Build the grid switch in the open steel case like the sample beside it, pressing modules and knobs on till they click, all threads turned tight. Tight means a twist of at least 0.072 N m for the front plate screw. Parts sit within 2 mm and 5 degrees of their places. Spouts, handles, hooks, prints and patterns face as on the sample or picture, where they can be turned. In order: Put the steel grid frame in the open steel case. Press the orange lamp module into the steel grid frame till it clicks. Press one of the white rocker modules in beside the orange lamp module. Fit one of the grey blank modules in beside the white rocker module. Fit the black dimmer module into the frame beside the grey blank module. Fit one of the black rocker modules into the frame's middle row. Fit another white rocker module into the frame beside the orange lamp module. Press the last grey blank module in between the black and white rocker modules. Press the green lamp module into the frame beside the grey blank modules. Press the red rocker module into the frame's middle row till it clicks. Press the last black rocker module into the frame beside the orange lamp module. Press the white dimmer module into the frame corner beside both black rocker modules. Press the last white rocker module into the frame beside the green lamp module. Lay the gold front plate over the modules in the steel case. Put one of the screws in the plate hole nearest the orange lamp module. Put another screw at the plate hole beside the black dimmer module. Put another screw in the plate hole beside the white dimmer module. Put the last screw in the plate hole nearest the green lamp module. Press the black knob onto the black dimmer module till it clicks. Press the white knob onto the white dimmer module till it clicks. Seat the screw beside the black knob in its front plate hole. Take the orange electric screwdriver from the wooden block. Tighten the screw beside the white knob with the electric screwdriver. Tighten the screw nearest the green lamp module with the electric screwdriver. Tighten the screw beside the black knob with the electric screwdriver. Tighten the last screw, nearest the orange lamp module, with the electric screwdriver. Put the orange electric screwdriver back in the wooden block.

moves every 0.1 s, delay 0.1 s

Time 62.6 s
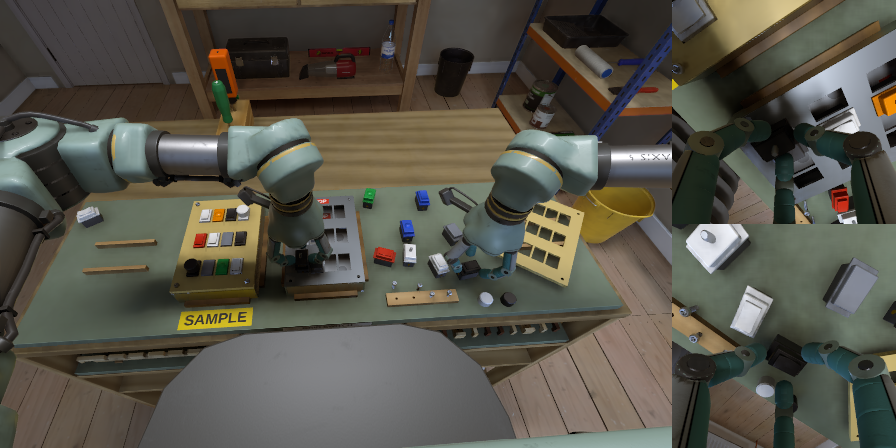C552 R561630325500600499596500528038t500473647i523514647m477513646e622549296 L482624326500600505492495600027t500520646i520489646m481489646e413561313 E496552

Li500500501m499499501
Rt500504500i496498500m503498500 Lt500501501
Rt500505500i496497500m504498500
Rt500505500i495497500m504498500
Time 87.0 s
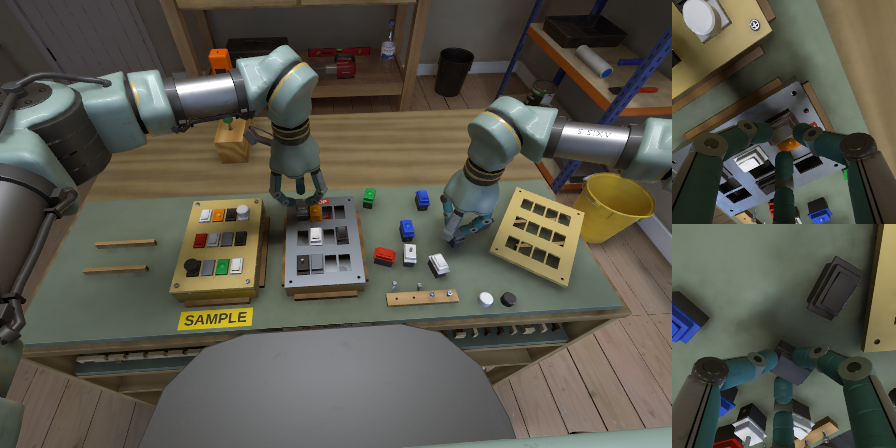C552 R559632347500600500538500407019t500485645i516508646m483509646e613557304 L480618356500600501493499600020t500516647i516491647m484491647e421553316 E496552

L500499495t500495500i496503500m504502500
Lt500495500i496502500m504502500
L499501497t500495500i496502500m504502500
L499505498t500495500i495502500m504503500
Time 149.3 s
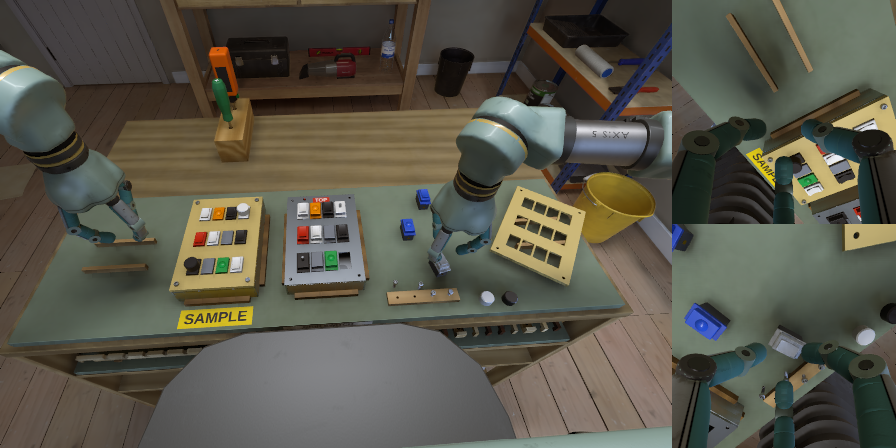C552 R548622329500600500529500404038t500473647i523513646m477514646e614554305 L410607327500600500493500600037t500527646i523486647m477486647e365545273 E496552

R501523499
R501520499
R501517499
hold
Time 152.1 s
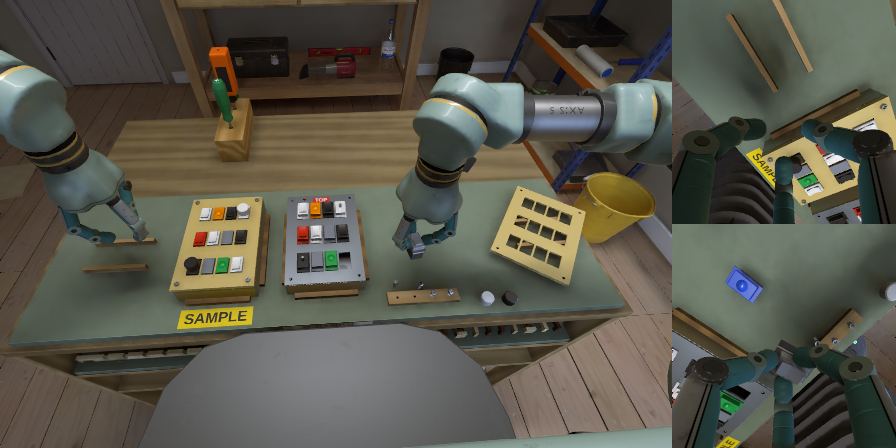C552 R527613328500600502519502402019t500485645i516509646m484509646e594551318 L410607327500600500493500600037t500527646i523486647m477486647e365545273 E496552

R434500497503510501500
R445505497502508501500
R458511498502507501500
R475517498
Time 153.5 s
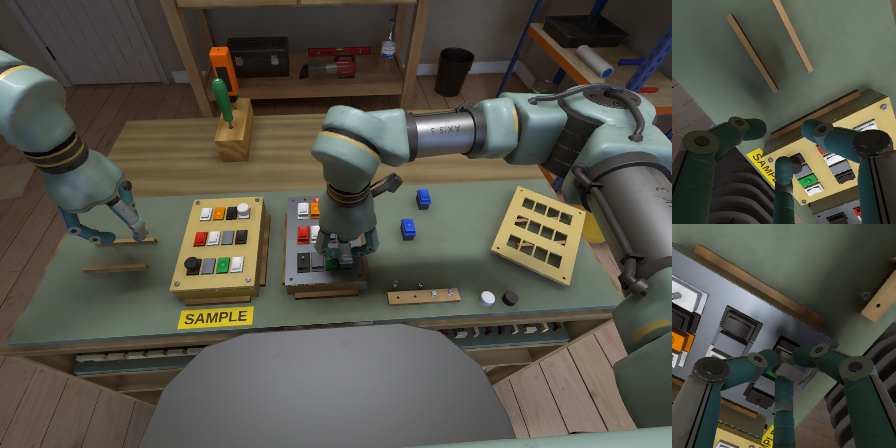C552 R503620327499600506507506400019t500485645i517509646m484509646e573558325 L410607327500600500493500600037t500527646i523486647m477486647e366545273 E496552

R502498499
hold
hold
R501499499
R501500500500501500500
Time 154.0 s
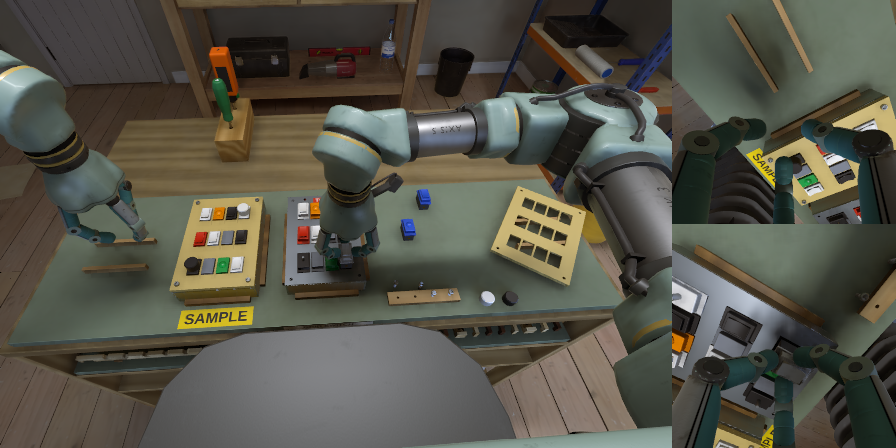C552 R503620327499600506507506400019t500485645i516509646m484509646e573558325 L410607327500600500493500600037t500527646i523486647m477486647e366545273 E496552

R501502500
R501504500
R501507499
R501508499
hold
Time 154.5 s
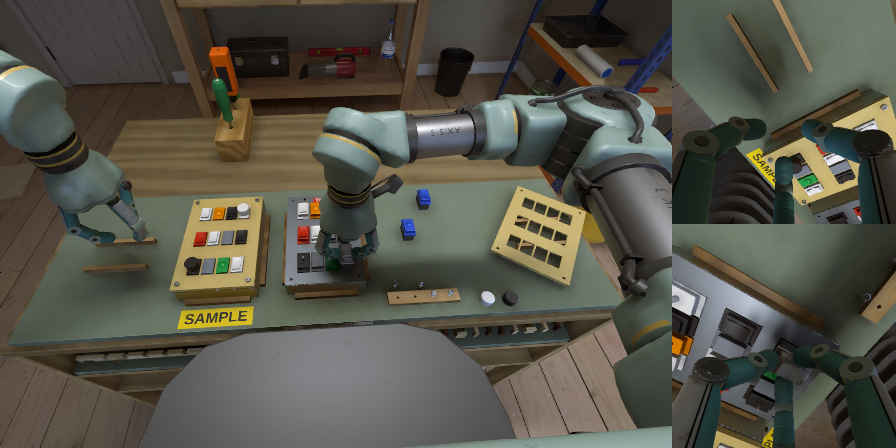C552 R503621328500600506506506400019t500485645i516509646m484509646e573559325 L410607327500600500493500600037t500527646i523486647m477486647e366545273 E496552

R501504499
R501501499
hold
hold
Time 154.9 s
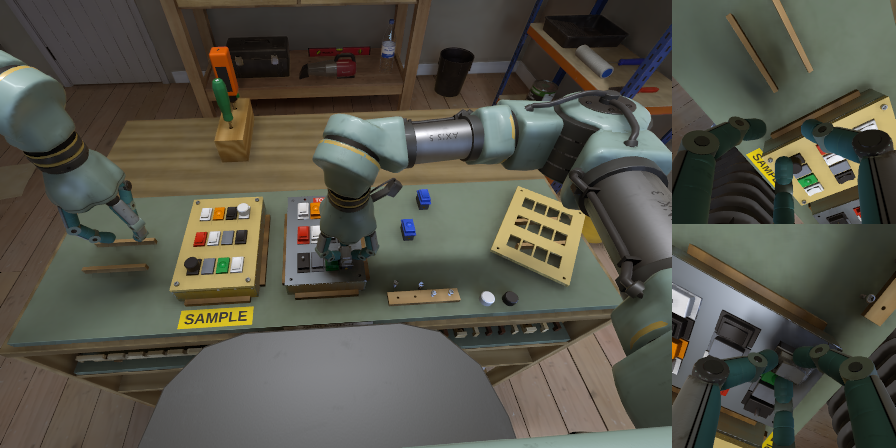C552 R503623328500600506506506400019t500485645i516509646m484509646e573560325 L410607327500600500493500600037t500527646i523486647m477486647e366545273 E496552

R501500499t500502499i494498498m506498498
Rt500501500i499500500m501500500
Rt500498500i501501500m499501500
R501499499t500497500i502502500m498501500
R501498499t500496500i503502500m497502500
R501498499t500496500i503502500m497502500
hold
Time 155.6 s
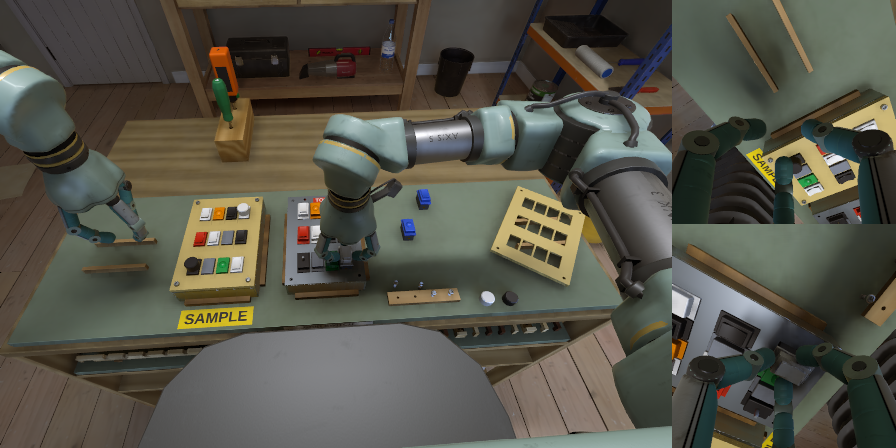C552 R503623328500600506506506400026t500481645i519511646m481510646e573560325 L410607327500600500493500600037t500527646i523486647m477486647e366545273 E496552

R501497499t500496500
R501493499t500496501m499501500
R501487499i501501500
R501484499t500498501
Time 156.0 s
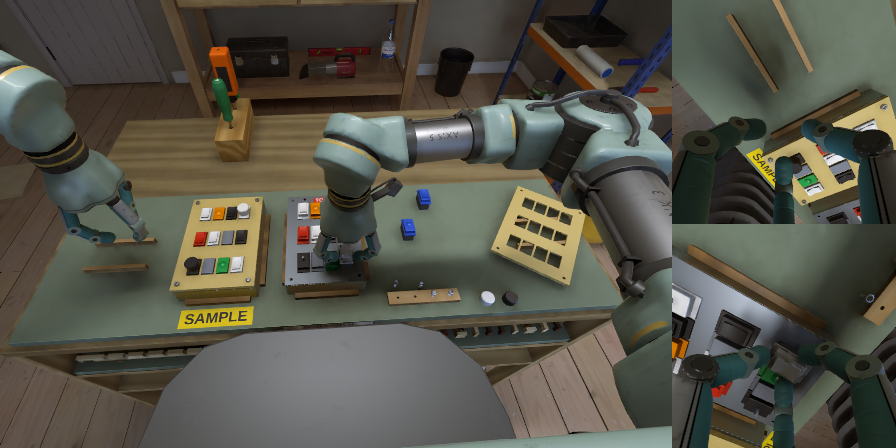C552 R503622328500600506506506400032t500476646i521512646m479512646e573559325 L410607327500600500493500600037t500527646i523486647m477486647e366545273 E496552

R501483499t500503501i497499501m503499501
R501487498497500499500t500504500
R501491498494500499500t500505500i496498500m504498500
R501495498494500500500t500505500i495497500m505497500
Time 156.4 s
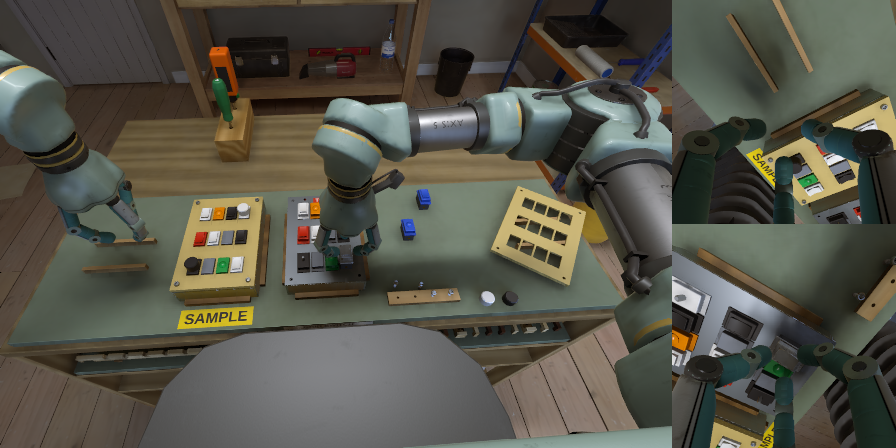C552 R503618327500600504506504400026t500480647i518511647m482511647e573556326 L410607327500600500493500600037t500527646i523486647m477486647e366545273 E496552

R501497497t500505500i495497500m505497500
R501498496t500505500i495497500m505497500
R501499495t500505500i495497500m505497500
R501500495t500505500i495497500m505497500
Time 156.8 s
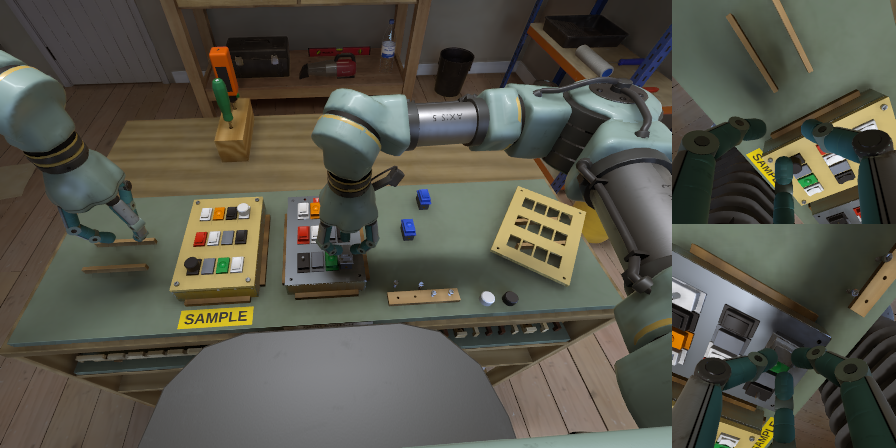C552 R503617327500600500506500400015t500485647i513508647m487508647e573556325 L410607327500600500493500600037t500527646i523486647m477486647e366545273 E496552

R501501497t500505500i495497500m505497500
R501505498t500505500i495497500m505497500
R501509499t500505500i495497499m505497499
R501512499t500505500i495497499m505497499
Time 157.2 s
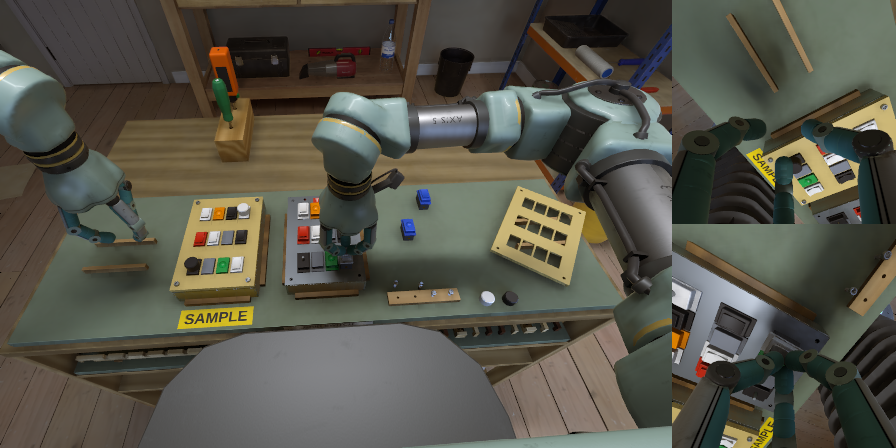C552 R503618326500600500506500400001t500492647i507504647m493505647e573557325 L410607327500600500493500600037t500527646i523486647m477486647e366545273 E496552

R501513499t500503498i495497497m505497497
R501515499t500504498i494496497m506496497
R501516500t500507496i490494494m510494494
R501516500t500510495i487492492m513492492
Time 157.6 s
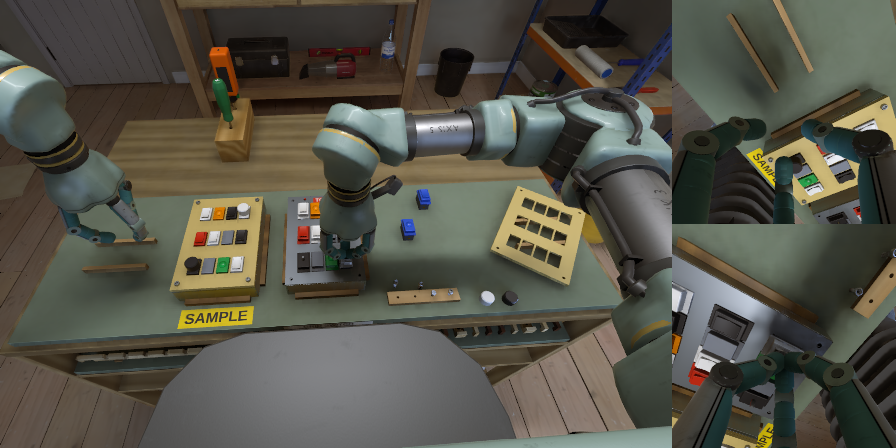C552 R503621326500600500506500400000t500493647i506504647m494504647e573559326 L410607327500600500493500600037t500527646i523486647m477486647e366545273 E496552

R502519499
R502517499
hold
hold
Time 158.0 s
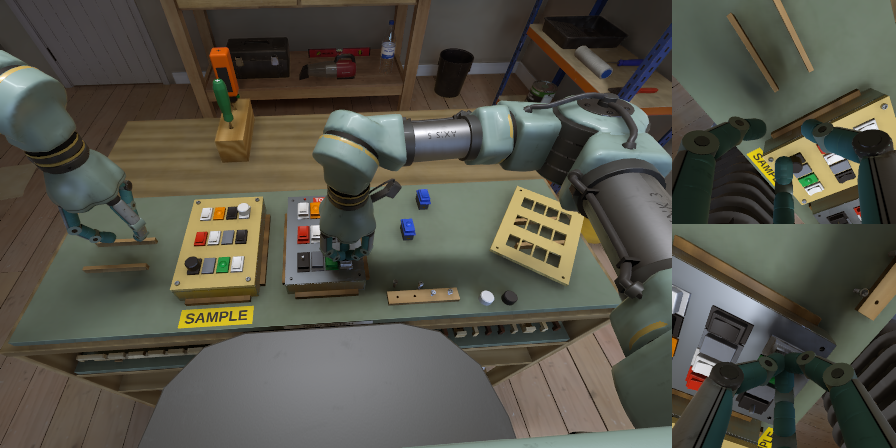C552 R503623327499600501506501400000t500494646i506504646m494504646e573561326 L410607327500600500493500600037t500527646i523486647m477486647e366545274 E496552

Ri488493493
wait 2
R502505499
R502498499
R502490499t500502498i495497496m505497496
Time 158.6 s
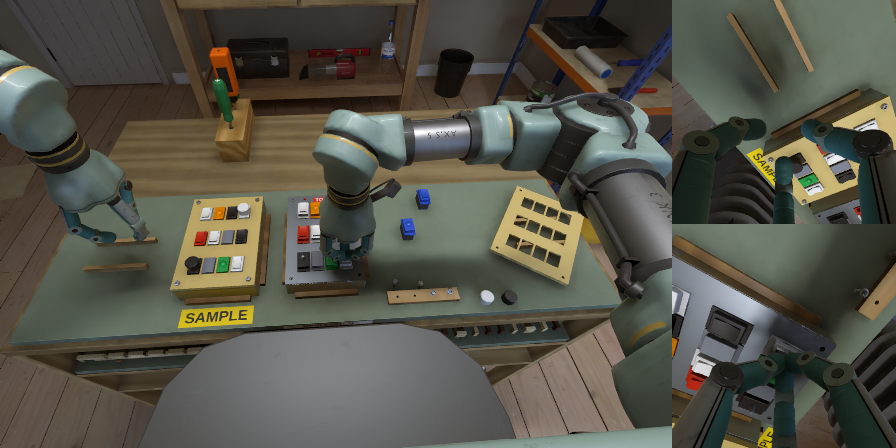C552 R503623327500600501506501400000t500494646i506504646m494504646e573561326 L410607328500600500493500600037t500527646i523486647m477486647e366545274 E496552

R504483499t500489500i508504500m492504500
R512479501500501500500t500481500i516509500m484509500
R524479503500503500500t500482501i516510501m484509501
R541485508500506500500
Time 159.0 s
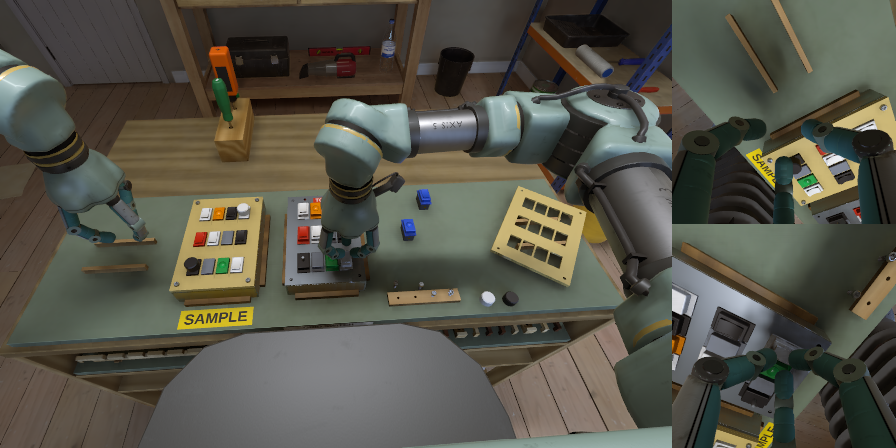C552 R505618326500600500505500400027t500477647i518510646m482510646e576557325 L410607327500600500493500600037t500527646i523486647m477487647e366545272 E496552

R556491513500509500500t500496500
R566496516500511500500i502501500
R571499517500511500500
R573499517500511500500
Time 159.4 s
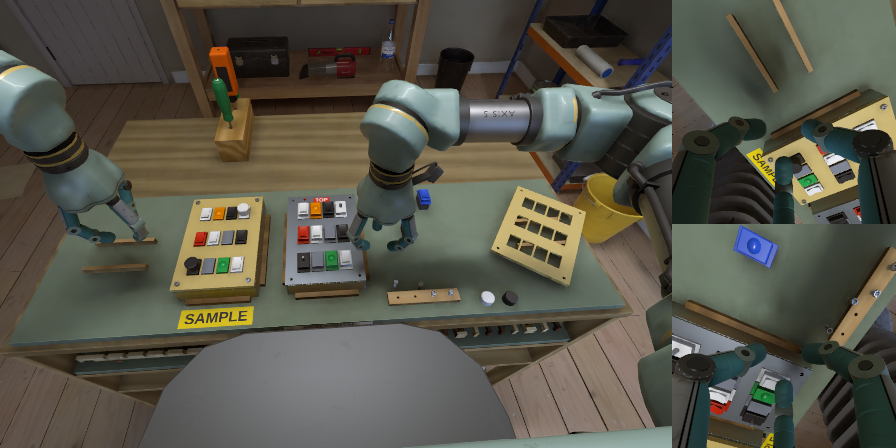C552 R520616330500600500497500400037t500473647i523514647m477513647e587555321 L410607327500600500493500600037t500527646i523486647m477487647e366545273 E496552

R573499516500511500500
R573499516500512500500
R573499516500512500500
R573499517500512499500
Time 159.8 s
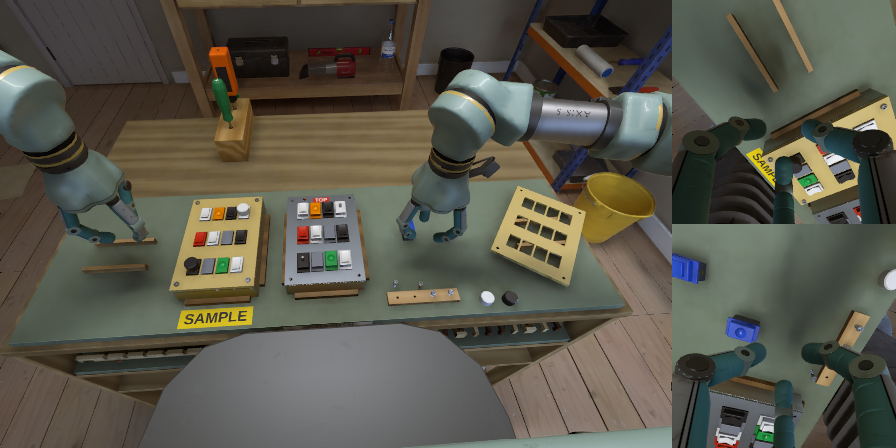C552 R544616337500600500483500401038t500473647i523514647m477513647e609554309 L410607327500600500493500600037t500527646i523486647m477486647e365545273 E496552

R573499517500511499500
R572498517500511499500
R572498516500511500500
R572499516501512500500
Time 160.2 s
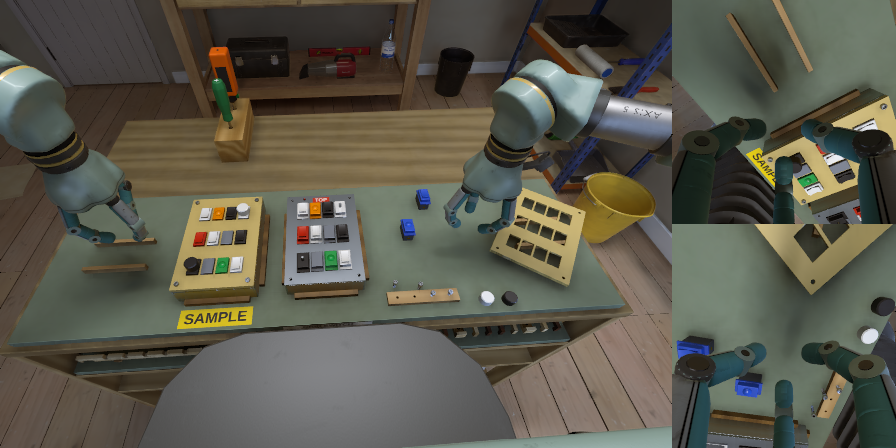C552 R566616342500600499472499404038t500473647i523514647m477513647e621553298 L410607327500600500493500600037t500527646i523486647m477486647e365545273 E496552

R573499516501512500500
R573499517501512500500
R572499517500511500500
R571499516500511499500
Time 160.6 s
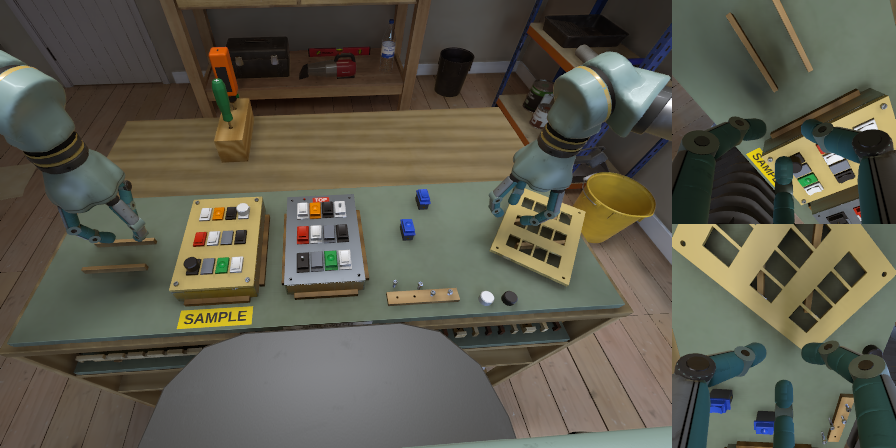C552 R588616348499600500460500408038t500473647i523514647m477513647e627552289 L410607327500600500493500600037t500527646i523486647m477486647e365545273 E496552

R567501515500511499500
R553508512
R537514508500506499500
R520514503
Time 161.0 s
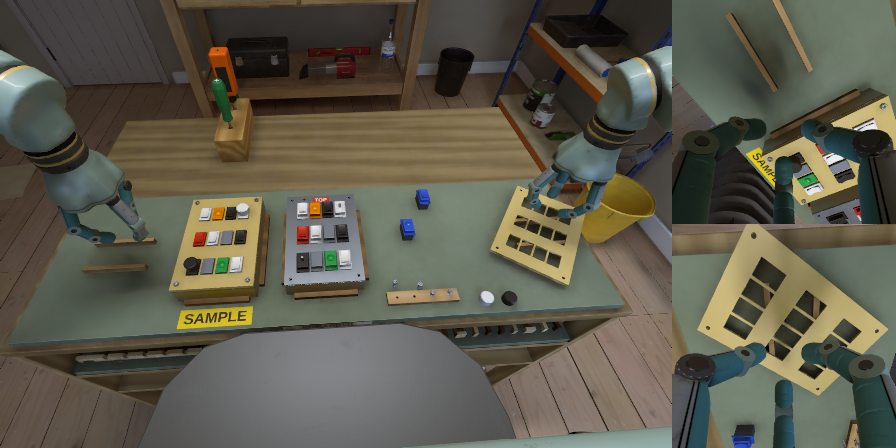C552 R606618353500600499452499413038t500473647i523514647m477513647e629553286 L410607327500600500493500600037t500527646i523486647m477486647e365545273 E496552

R509508501
hold
R500499499501500500500
hold
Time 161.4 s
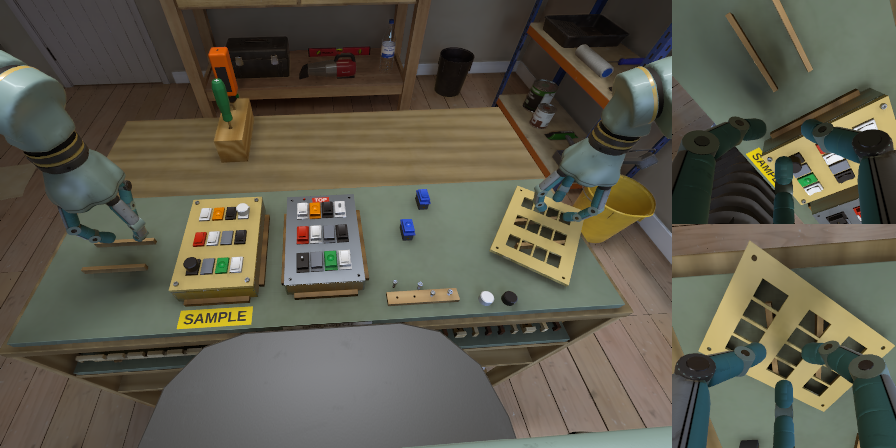C552 R608621353500600499450500413038t500473647i523514647m477513647e630554286 L410607327500600500493500600037t500527646i523486647m477486647e365545273 E496552

hold
Ri501500500m499501500
Rt500487503i511506503m489507503
Rt500459502i535520502m464521502
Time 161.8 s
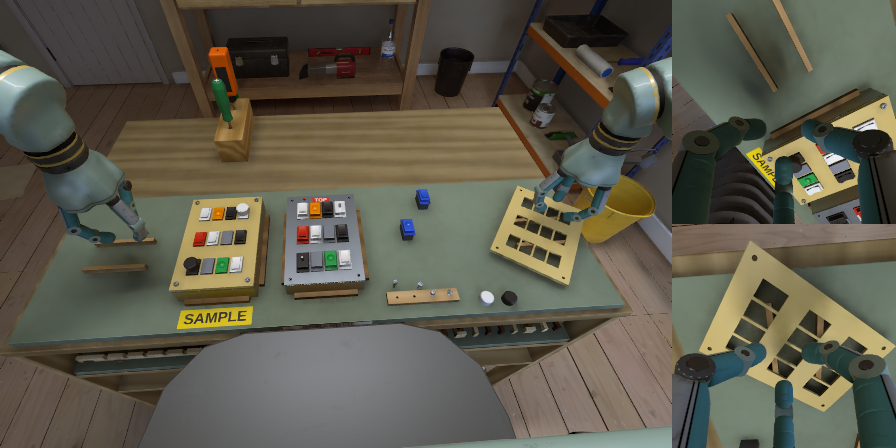C552 R608621353500600500450500413044t500470647i526515647m474515648e630554286 L410607327500600500493500600037t500527646i523486647m477487647e365545273 E496552

Rt500435490i558533491m442533491
Rt500438480i559534479m441534479
Rt500459479i540523479m461523479
R500499499t500481487
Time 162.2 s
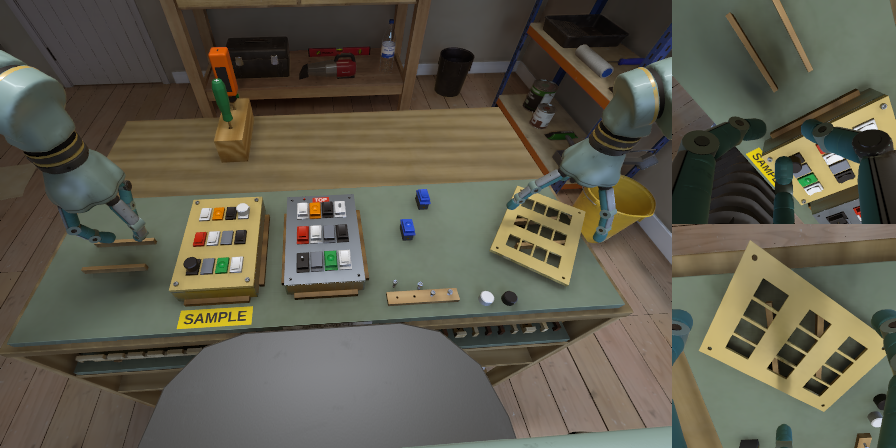C552 R608621353500600500450500413142t500403636i584548638m416549638e630554286 L410607327500600500493500600037t500527646i523486647m477486647e365545273 E496552

Rt500489492
Rt500492493
Rt500499498m499500499
hold
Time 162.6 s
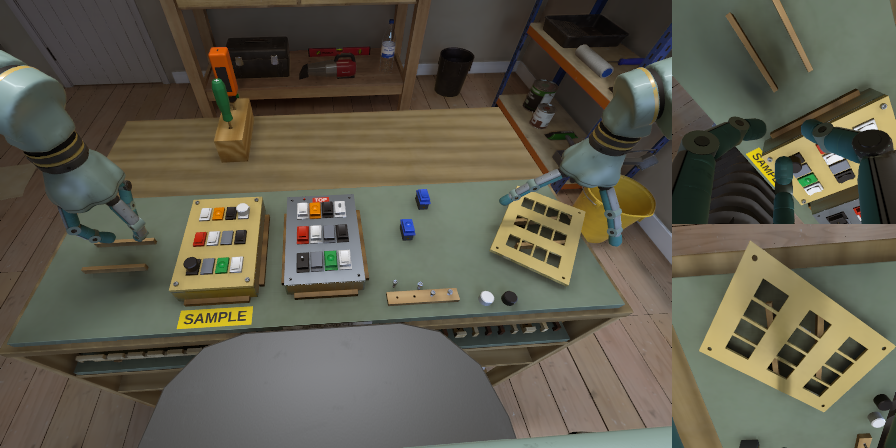C552 R608621353500600500450500413142t500391627i595555629m405555629e630554286 L410607327500600500493500600037t500527646i523486647m477486647e365545273 E496552

R499501499
R499507499500501500500
R499514499500502500500
R500520499500503500500
R500522499500503500500
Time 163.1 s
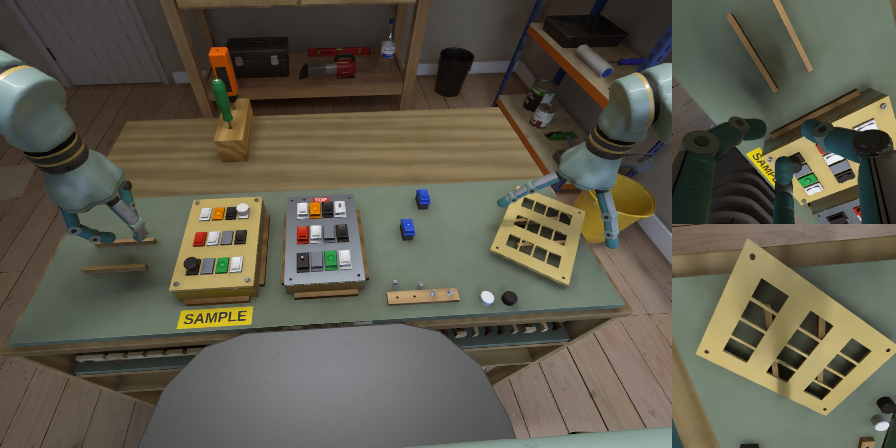C552 R608624353500600500449500414142t500391627i595555629m405555629e629555286 L410607327500600500493500600037t500527646i523486647m477486647e365545273 E496552

R500523499500503500500
R500521499500503500500
R500519499
R500517499
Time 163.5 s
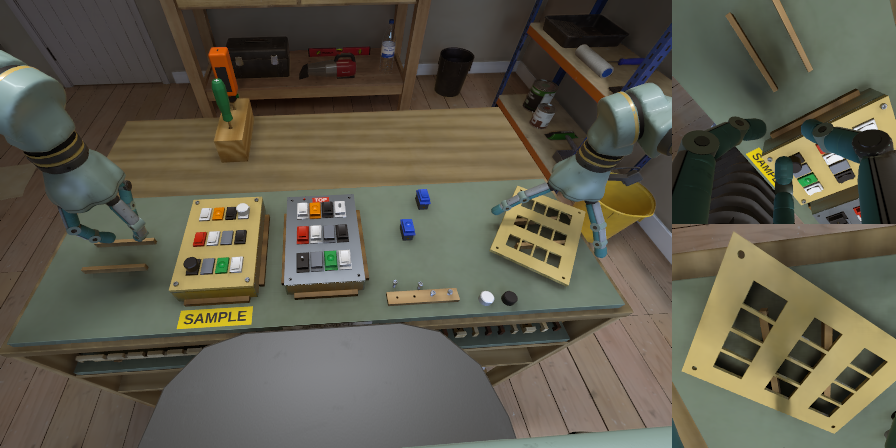C552 R608631353500600500446500416142t500391627i595555629m405555629e629558287 L410607327500600500493500600037t500527646i523486647m477486647e365545273 E496552

R500514499
R499511499
R499507499
hold
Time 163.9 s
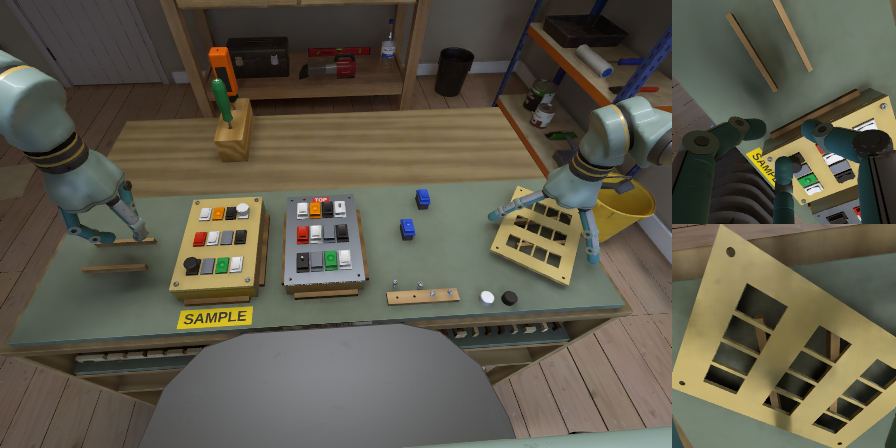C552 R608636353500600499446500416142t500391627i595555629m405555629e628560287 L410607327500600500493500600037t500527646i523486647m477486647e365545273 E496552

hold
Rt500506505i494497504m506497504
Rt500512510i489494508m511493508
Rt500511509i490494507m511494508
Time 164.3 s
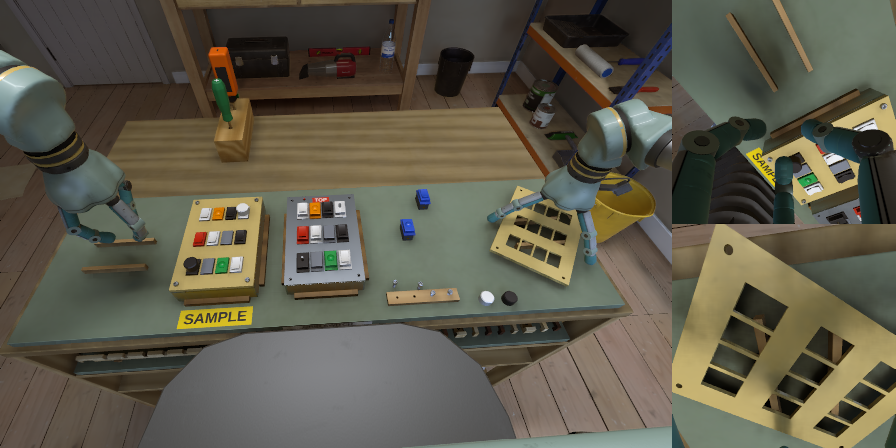C552 R608636353500600500446500416142t500397632i590552633m410552633e628561287 L410607327500600500493500600037t500527646i523486647m477486647e365545273 E496552

Rt500513510i491494507m510494508
Rt500512508i492495506m510494507
Rt500512507i488494508m511493508
Rt500499499i489494508m507496505
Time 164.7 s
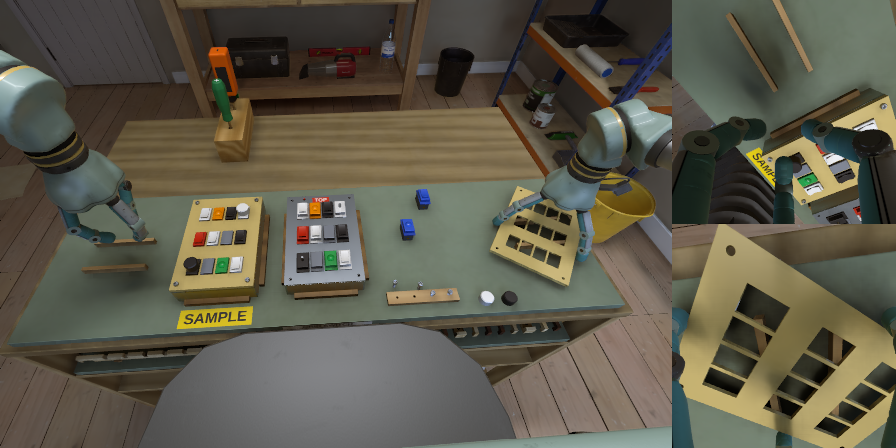C552 R608636353500600500446500416142t500410642i580546640m421545641e628561287 L410607327500600500493500600037t500527646i523486647m477486647e365545273 E496552

Rt500500499i496498502m503499502
Rt500505502i492496504m509496504
Rt500511504i485492505m515492506
Rt500510504i484492506m516492506
hold
R500495499
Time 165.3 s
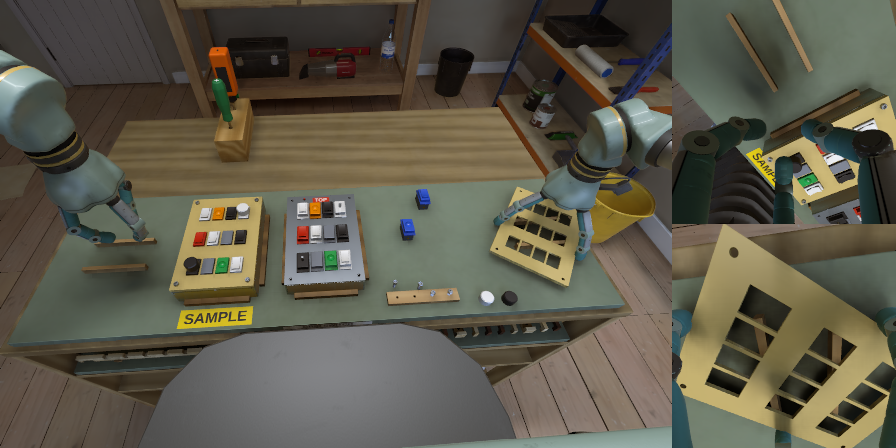C552 R608636353500600500446500416142t500411642i579544641m421544642e628560287 L410607327500600500493500600037t500527646i523486647m477487647e365545273 E496552

R500483499t500508503
R500469499
R499453499i484494506m516494506
R493447498t500513506i484492507m517491507
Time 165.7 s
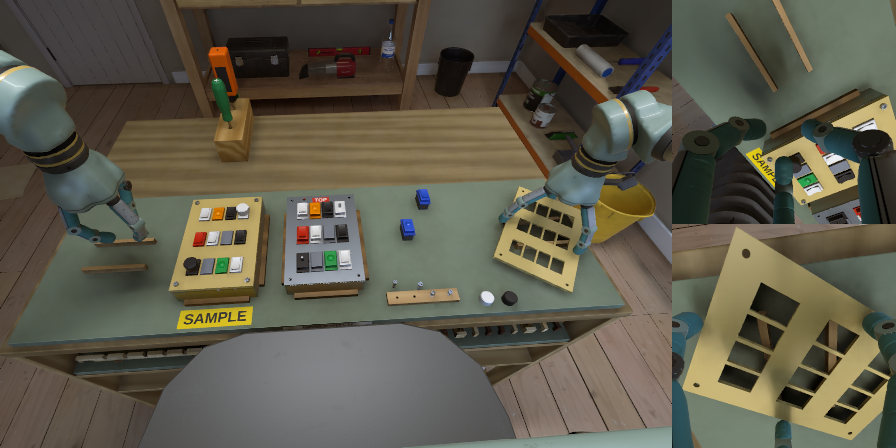C552 R608629353500600500446500416141t500418645i566538646m434538647e629558287 L410607327500600500493500600037t500527646i523486647m477486647e365545273 E496552

R476452497500497500500t500512505i489493505m512493505
R462464496500494500500t500494499i501500499m499500499
R465479497t500497498
Rt500500498
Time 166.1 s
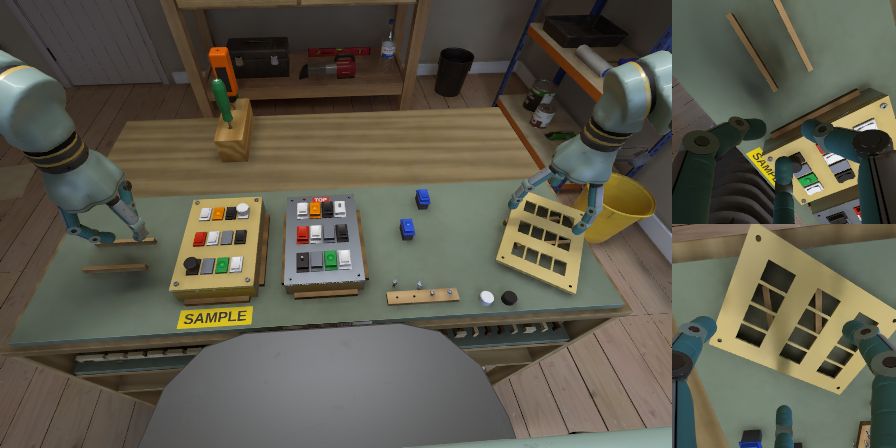C552 R600617353500600500450500414131t500421647i561535648m439535649e628553288 L410607327500600500493500600037t500527646i523486647m477486647e365545273 E496552

Rt500506500
Rt500506501i496497501m504498501
Rt500502500i500500499m500500499
Rt500496499i504502499m496502499
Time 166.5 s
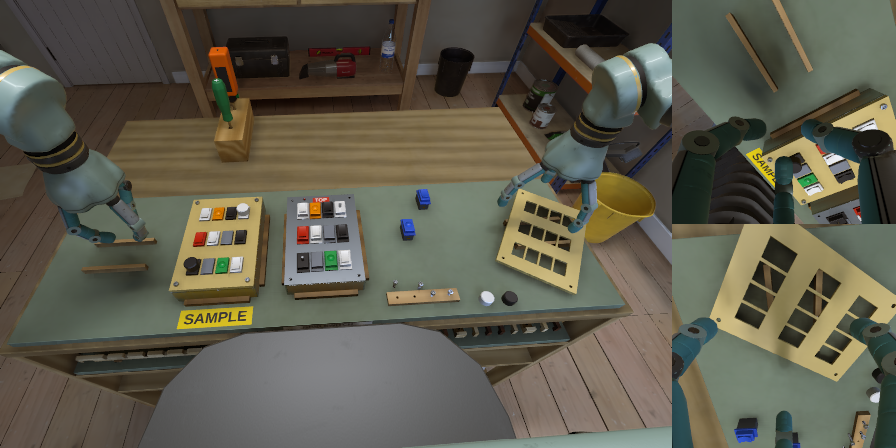C552 R598616352500600500451500413127t500428647i561535648m439536648e628553289 L410607327500600500493500600037t500527646i523486647m477486647e365545273 E496552

R504501498501500500500t500486497i513508497m487507497
R508503497t500479492i519511492m481511492
R512505495502500500500t500476487i522513487m478513487
R514506494502499500500t500477483i522513484m478513484
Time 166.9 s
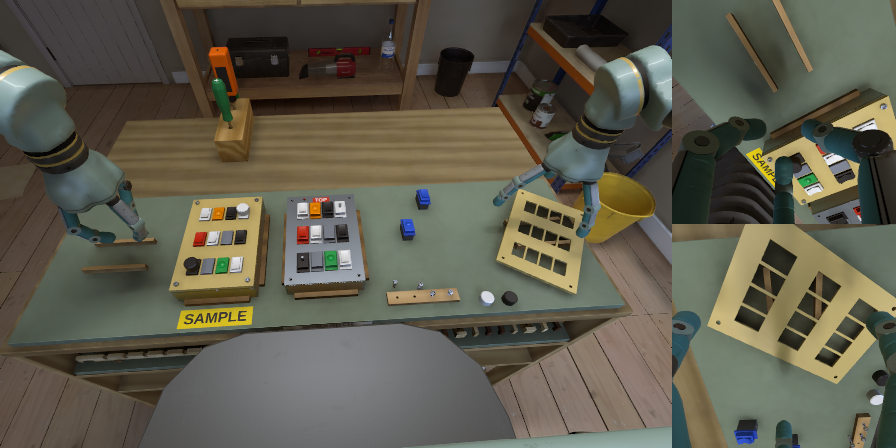C552 R600617352500600501451501413142t500406639i580546640m420546640e629553287 L410607327500600500493500600037t500527646i523486647m477486647e365545273 E496552

R516507494503499500500
R517508494
R516508494502499500500
R514507494502499501500
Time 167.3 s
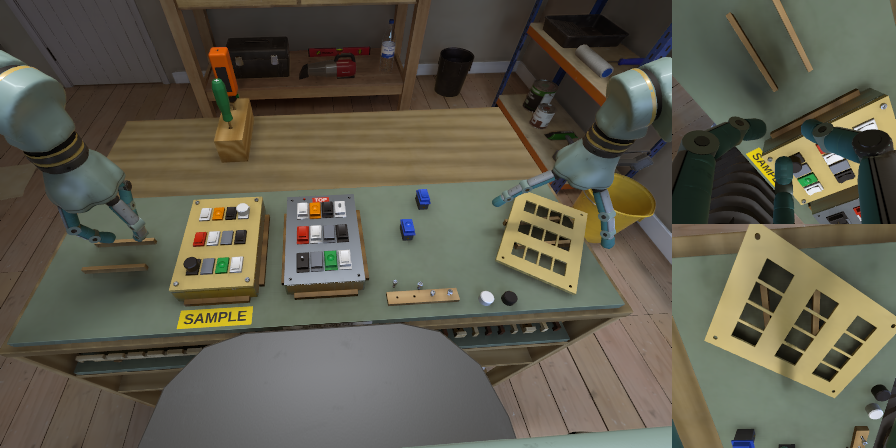C552 R604620351500600503451503413142t500392628i595555629m406554630e631554284 L410607327500600500493500600037t500527646i523486647m477486647e365545273 E496552

R513506495502500501500
R511505495502500500500
R509503496502500500500
hold
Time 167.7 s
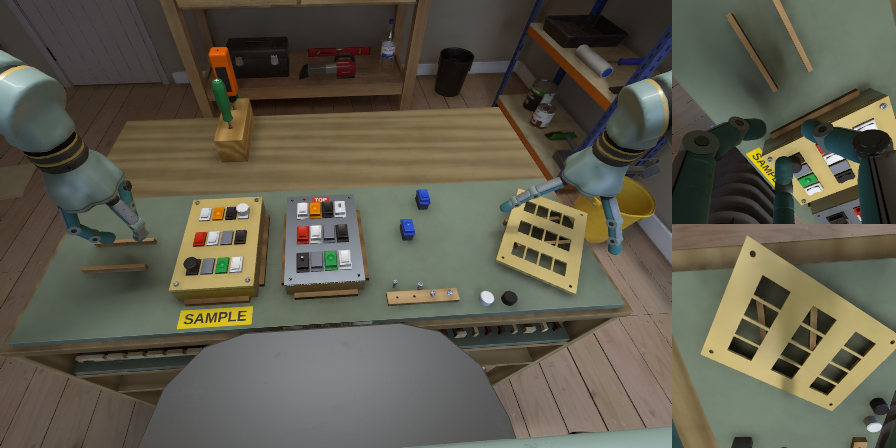C552 R608622350499600505452504413142t500392627i595555629m406555629e633555281 L410607327500600500493500600037t500527646i523486647m477486647e365545273 E496552

hold
hold
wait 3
R498498499
hold
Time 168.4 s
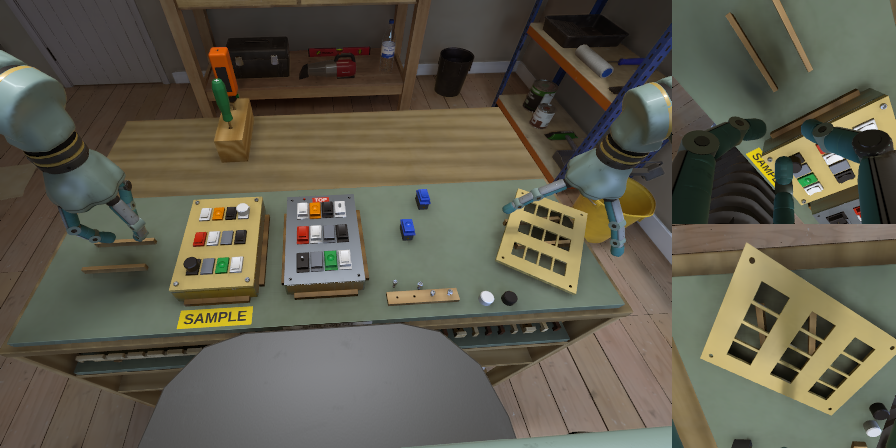C552 R609622349499600506452505412142t500392627i595555629m406555629e633555280 L410607327500600500493500600037t500527646i523486647m477486647e365545273 E496552

hold
hold
hold
R499507499
R499515499
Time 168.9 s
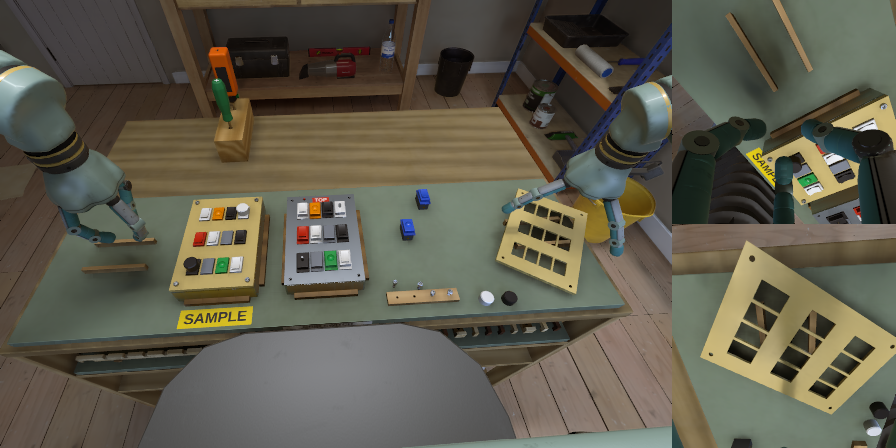C552 R608622350499600506452505412142t500392627i595555629m406555629e633555280 L410607327500600500493500600037t500527646i523486647m477487647e365545273 E496552

R499524499
R500527499
R500525499
R500521499
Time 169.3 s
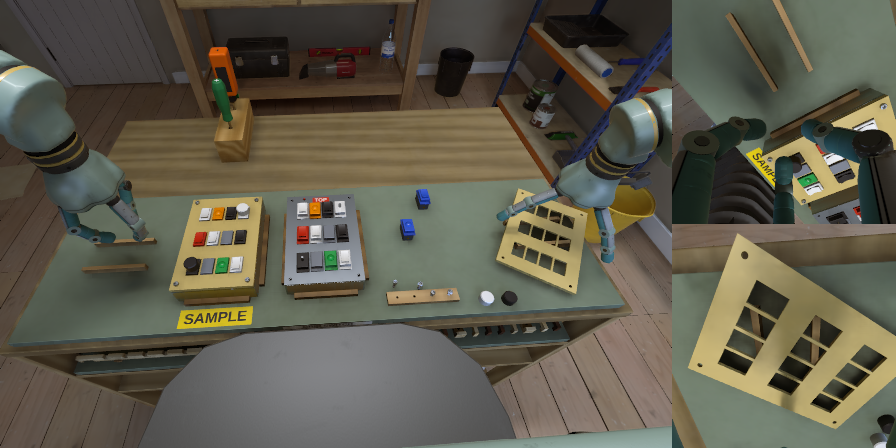C552 R608630349499600505452504412142t500392627i595555629m406555629e633558281 L410607327500600500493500600037t500527646i523486647m477486647e365545273 E496552

R499517499
R499514499
hold
R500505499
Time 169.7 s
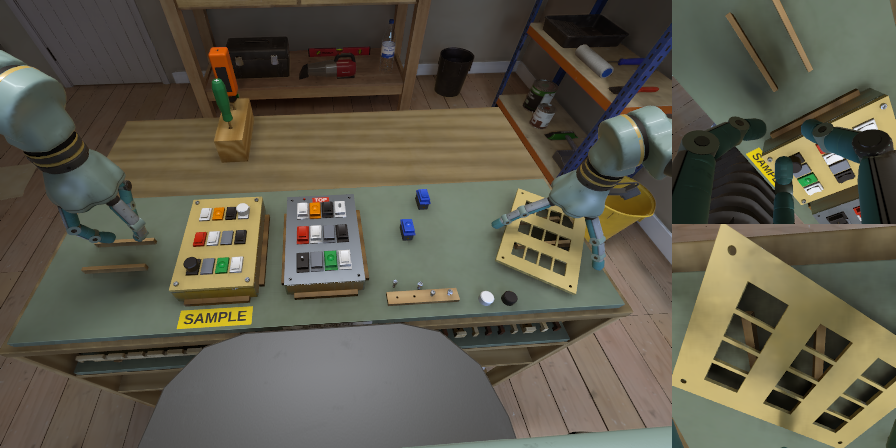C552 R608635349499600506452504412142t500392627i595555629m406555629e632560281 L410607327500600500493500600037t500527646i523486647m477487647e365545273 E496552

hold
Rt500505505i496497503m504497503
Rt500513511i489493509m511493509
Ri489493508m511493508
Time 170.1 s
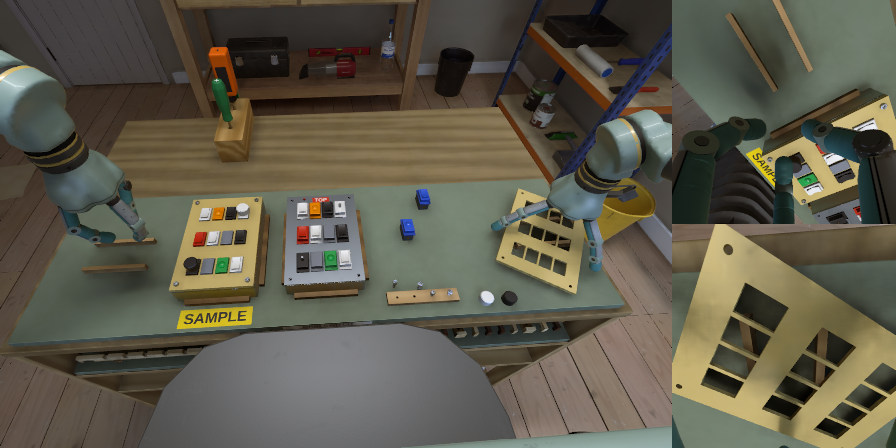C552 R608636350499600506452505412142t500397633i590552633m410552633e632560281 L410607327500600500493500600037t500527646i523486647m477486647e365545273 E496552

Rt500513509i490494507m510495507
Rt500512508i492496506m508496506
Rt500510507i489494508m511494508
Rt500495497i490494507m511494507
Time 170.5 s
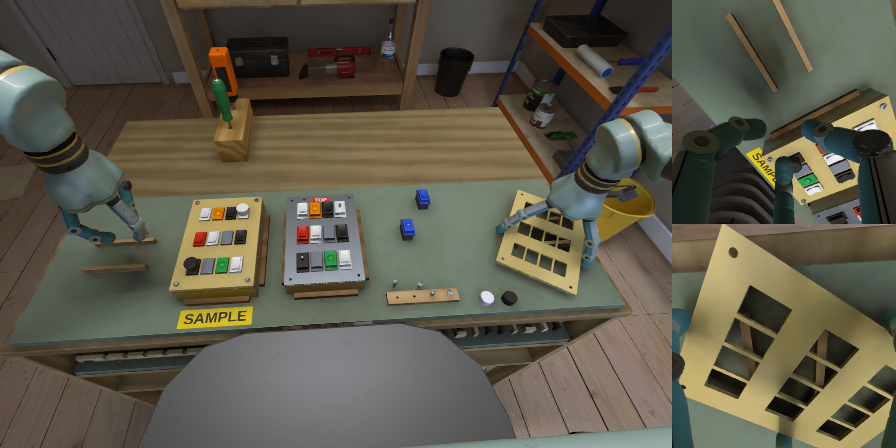C552 R608636350499600506452505412142t500411643i581546640m420546641e632560281 L410607327500600500493500600037t500527646i523486647m477486647e365545273 E496552

Rt500499498i496498502m505497502
Rt500505501i491496503m509496503
Rt500511505i485493506m515493506
Rt500509504i484493506
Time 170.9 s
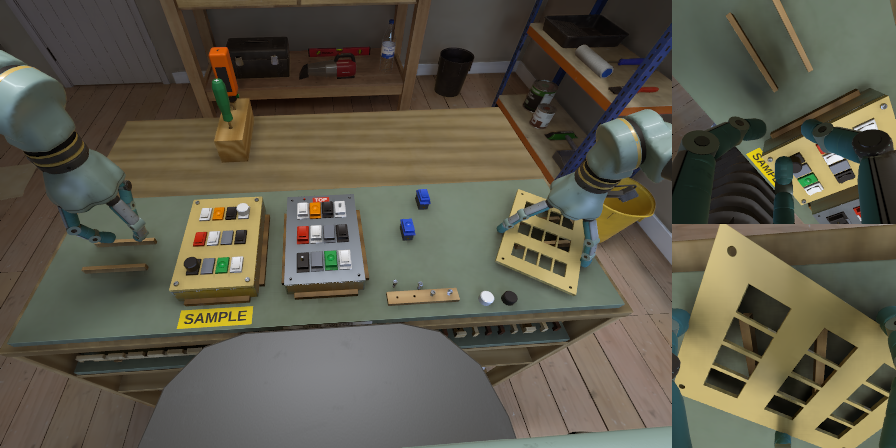C552 R608636350499600506452505412142t500410642i580544641m421544641e632560281 L410607327500600500493500600037t500527646i523486647m477486647e365545273 E496552

Rm516493506
hold
hold
Rt500507503
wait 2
R499495499
R499491499
R500487499
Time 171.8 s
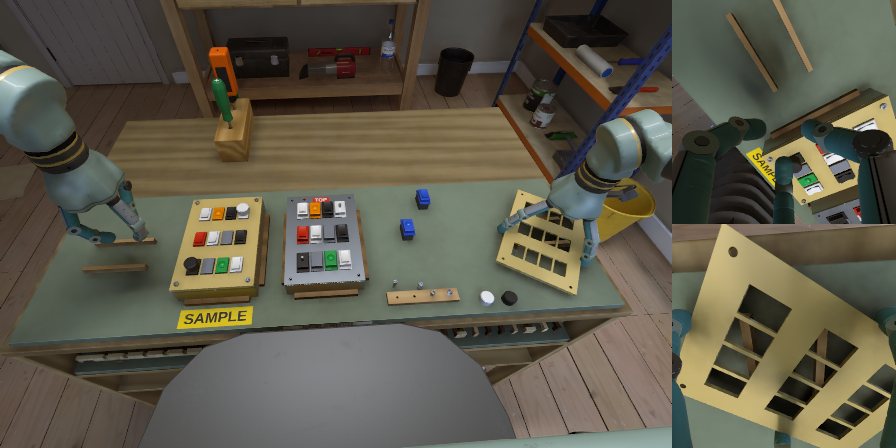C552 R608636349499600505452504412142t500411642i579544641m421543641e632560281 L410607327500600500493500600037t500527646i523486647m477486647e365545273 E496552

R500485499
R500488499t500506503i484494507m516494507
hold
hold
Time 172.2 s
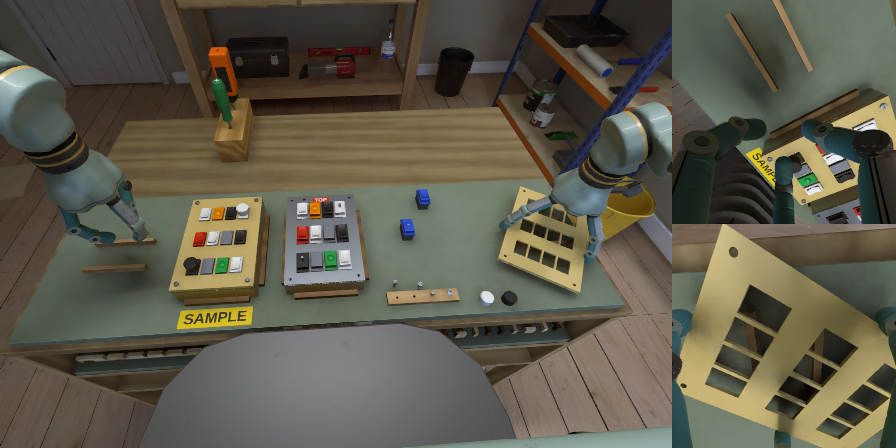C552 R608632349499600506452505412142t500411642i579544641m421543642e632559281 L410607327500600500493500600037t500527646i523486647m477486647e365545273 E496552

hold
hold
R500484499
R498469499
R491455499499499500500t500506502i483495507m517495506
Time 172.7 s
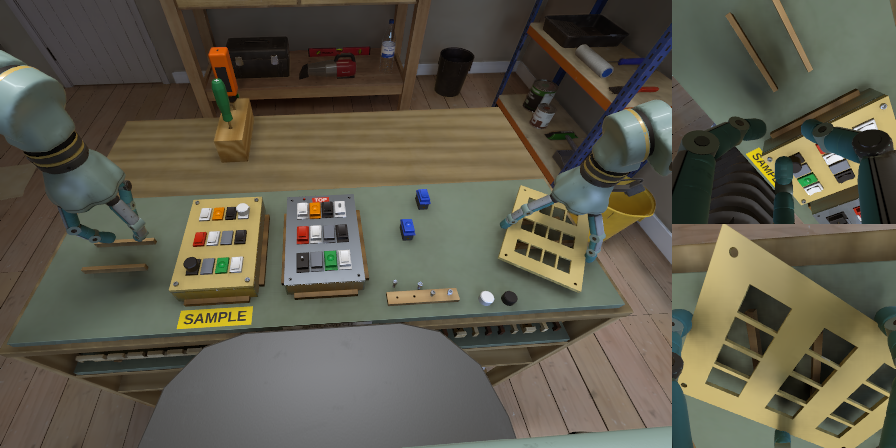C552 R608631349499600506452505412142t500411642i579544641m422543642e633558280 L410607327500600500493500600037t500527646i523486647m477486647e365545273 E496552

R479451499499497500500
R460461498499494499500
R441475498499492499500
R428488498499490499500
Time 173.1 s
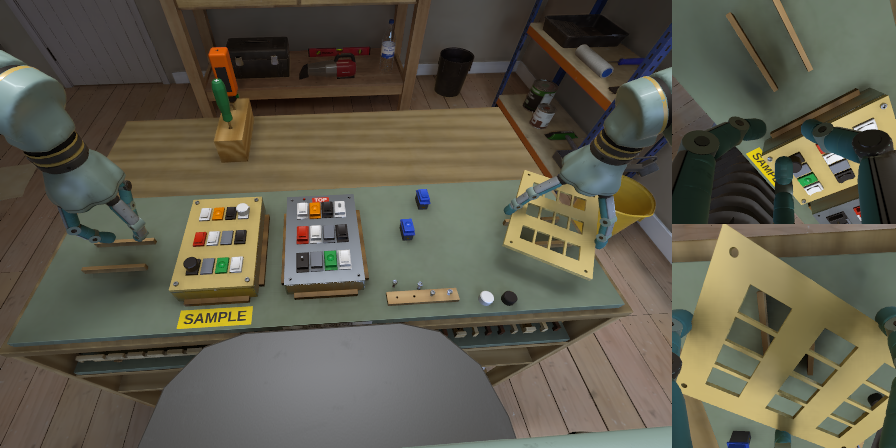C552 R602618349499600505455504411142t500411642i580544641m422544642e631554283 L410607327500600500493500600037t500527646i523486647m477486647e365545273 E496552

R421495498499489500500t500505502i482494507
R419498497499489500500e471500540
R419499497499489500500
R419499497499489500500m517495506
